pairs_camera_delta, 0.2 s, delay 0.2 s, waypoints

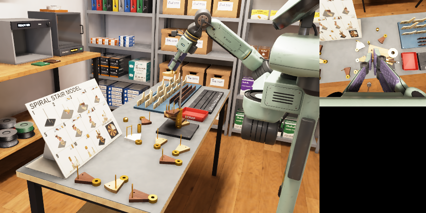R 58 -183 1259, -48 72 50, 46 -28 85, 3. Base. Camera 604, 4 -94 -34

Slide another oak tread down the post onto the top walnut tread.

position x=+14 y=-10 z=+7 rotation rx=+0.3 ry=-2.1 rz=-0.7 grip=-3 | base forward=+0 left=+0 turn_left=+0.0
